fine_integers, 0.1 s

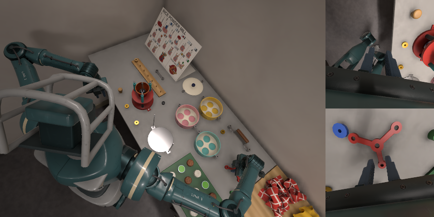R 334 -636 43, 0 0 -100, -99 -17 0, 26. L 301 202 181, 0 0 -100, 71 -70 0, 25. Base. Camera 9 -249 1020, 42 13 -90, 46 -88 9
33408,-63639,4269,-23972,20283,-62,2601,30104,20181,18144,28970,12133,54,2503,0,0,0

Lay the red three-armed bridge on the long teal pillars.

33407,-63639,3469,-23963,20289,-63,2601,30107,20178,18142,28965,12136,75,2503,2,2,-1
